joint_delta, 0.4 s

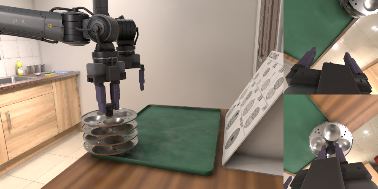R joints -26 10 -23 114 19 -86 39, 253 -168 141, 0 0 -100, -55 -84 0, 30. L joints -15 15 -43 111 -12 -90 -6, 220 47 151, 0 0 -100, -89 -46 0, 94. Torso joints 696. Base. Camera 549 -706 308, -33 92 -22, 94 33 -4

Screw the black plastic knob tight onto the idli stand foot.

R520494451482731503799470 L499501500501500500500500 B500500500
